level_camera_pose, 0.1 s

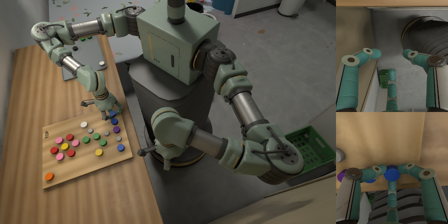R -303 763 472, 0 100 0, 27 0 96, 25, tips 0 -20 144, 17 11 145, -18 11 145. L -19 661 223, 0 100 0, -77 0 64, 48, tips 0 32 146, 28 -16 147, -27 -16 147. Base. Camera 1574, -3 85 53, 100 4 0
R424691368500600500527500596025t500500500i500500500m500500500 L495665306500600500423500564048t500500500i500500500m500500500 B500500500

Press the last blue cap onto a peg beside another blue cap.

R424691368500600500528500596029t500497500i502501500m498501500 Lt500501500i500500499m499500499
